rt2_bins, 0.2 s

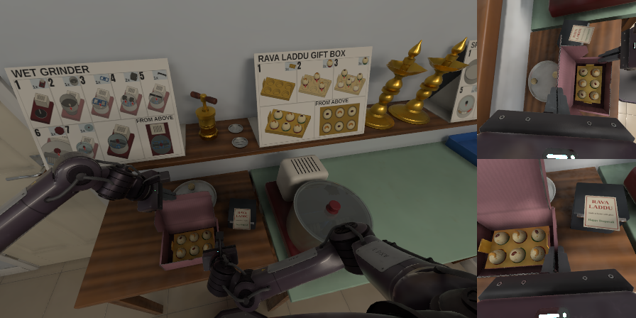R 394 22 871, 67 3 -74, 3 -100 0, 6. L 504 159 1069, 32 -37 -87, -94 -3 -33, 1. Base. Head -9 46. Camera 136 -10 1601, 69 -11 -72, -15 -99 0

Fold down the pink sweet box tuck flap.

0 128 128 128 128 128 128 255 117 130 124 129 108 128 255 128 128 128 128 128
